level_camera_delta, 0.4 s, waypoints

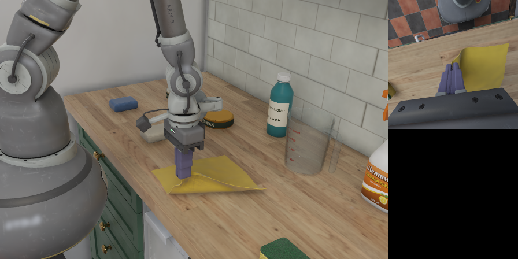R -11 513 825, 1 100 0, -49 1 87, 2. Camera 593, 1 44 90, 100 -3 0

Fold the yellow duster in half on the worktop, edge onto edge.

R452508579500500501498
